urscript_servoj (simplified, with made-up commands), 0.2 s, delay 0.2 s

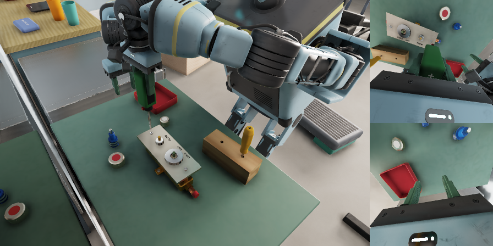R joints 121 48 -92 106 -85 92 -32, 488 -240 997, 0 -1 -100, 100 0 0, 54. L joints 134 -1 -92 67 110 -97 75, 504 -55 1115, -1 1 -100, 12 -99 -1, 42. Torso joints 431. Base. Camera 767 456 1517, -45 -56 -69, -79 61 2
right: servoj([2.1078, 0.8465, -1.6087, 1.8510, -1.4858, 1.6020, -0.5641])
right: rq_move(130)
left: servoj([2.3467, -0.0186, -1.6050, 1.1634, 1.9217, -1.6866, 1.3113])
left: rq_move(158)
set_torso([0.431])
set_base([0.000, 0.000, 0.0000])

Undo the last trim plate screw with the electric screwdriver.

left: servoj([2.3178, -0.0114, -1.6152, 1.1942, 1.9007, -1.6599, 1.3286])
left: rq_move(186)
set_base([0.000, 0.000, 0.0001])
